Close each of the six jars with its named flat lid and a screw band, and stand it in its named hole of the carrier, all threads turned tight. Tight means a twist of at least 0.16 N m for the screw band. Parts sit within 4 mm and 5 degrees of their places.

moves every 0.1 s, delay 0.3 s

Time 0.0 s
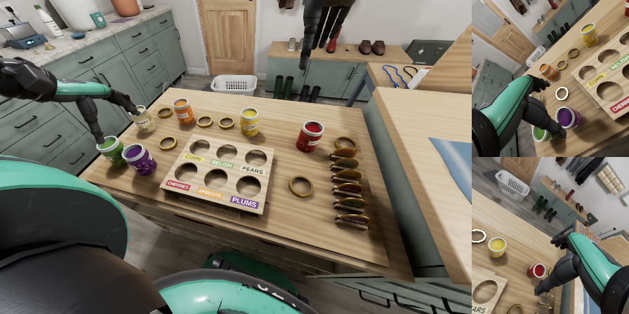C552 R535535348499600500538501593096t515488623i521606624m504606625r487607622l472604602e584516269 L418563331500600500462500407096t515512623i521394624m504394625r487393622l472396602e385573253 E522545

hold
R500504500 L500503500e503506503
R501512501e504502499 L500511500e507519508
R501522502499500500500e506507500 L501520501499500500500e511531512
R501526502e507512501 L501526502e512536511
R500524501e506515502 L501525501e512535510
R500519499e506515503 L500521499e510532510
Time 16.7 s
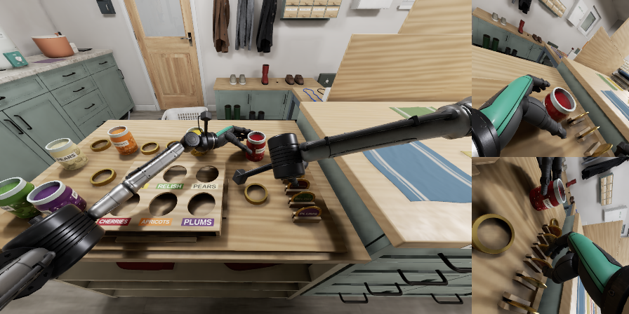C542 R540588323550587499502500600022t515528624i524565625m506566625r491541566l478539559e591510278 L513587368593535488487500401096t515512623i521394624m504394625r487393622l472396602e418575279 E500530

hold
hold
hold
hold
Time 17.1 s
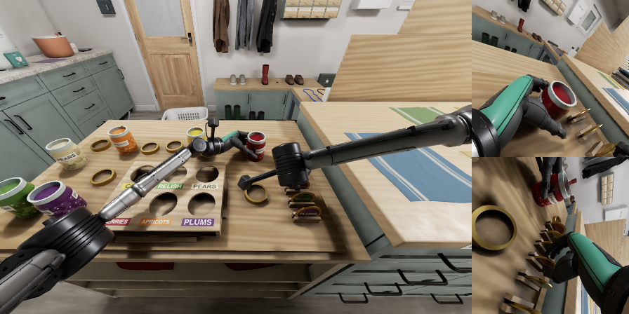C542 R542592323550587499502500600022t515528624i524565625m506566625r491541566l478539559e592511278 L517591368593535488487500401096t515512623i521394624m504394625r487393622l472396602e422577279 E500530

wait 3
Rt500504500i500495500m500496500 Lt500496501i500505501m500505500r500505500l500503502
hold
Ri500495500m500496500 L500499500i500505501m500505500r500505500l500503502
Rt500503500i500495500m500496500 Lt500494500i500506500m500505500r500505500l500504502
Rt500503500i500495500m500496500 Lt500494500m500505500r500505500
Rt500503500i500495500m500496500 Lt500494500i500504500m500505500r500505500l500503502
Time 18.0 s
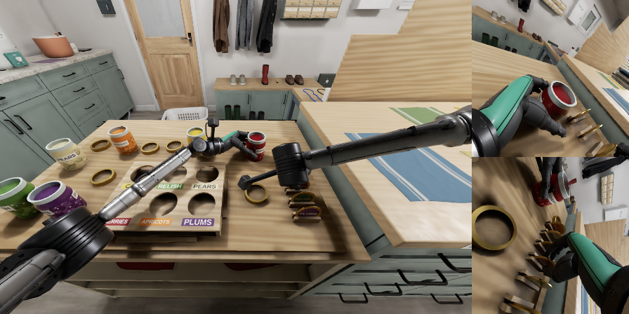C542 R542592323550587499502500600017t515531624i524562625m506563625r491541566l478539559e592511278 L517591368593535488487500401096t515509624i521399625m504397625r488397622l472398603e422577279 E500530

Rt500503500i500495500m500496500 Lt500494500i500505500m500505500r500505500
Rt500503500i500495500m500496500 Lt500494500i500505500m500505500r500505500l500502501
Rt500503500i500495500m500496500 Lt500494500m500505500r500505500l501505502
Rt500502500i499499499m500496500 Lt500494500i500505500m500505500r500505500l500505502
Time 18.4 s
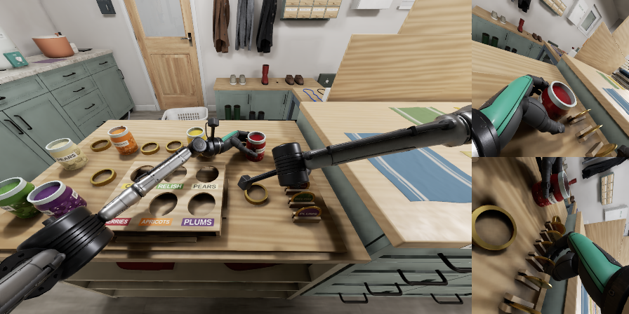C542 R542592323550587499502500600008t515534624i524556625m506558625r491541566l478539559e592511278 L516591368593535488487500401083t515502624i521405625m504403625r488403622l472402605e422577279 E500530

Rt499500500i499498499 Lt500494500i500505500m500505500r500505500l500505502
Rt500504498i499496498m500499499r500500499 Lt500494500i501500500m500505500r500505500l500505501
Rt501509497i499493498m500498498r500500497l501501498 Lt500499500i500501500m499500500r500505500l500504500
Rt501512496i498493498m500497498 Lt500483499i500509500m500504499l500503500
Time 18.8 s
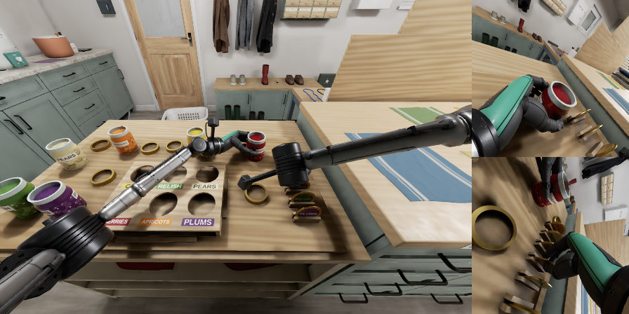C542 R542592323550587499502500600003t515536624i524553626m506554625r491541566l478539559e592511278 L517591368593535488487500401071t515496624i521410625m504409625r488409622l473408608e422577279 E500530

Rr499500497l501501497 Lt502467495i499518499m500508499r500504500
Ri498493497r499500497 Lt503454490i499523498m501512499r500505500
R498497500l500500498 L499496500r500506500
R495491500r500500497l500500498 L499490500t503455488i499525497m500514498l500503500e494493503
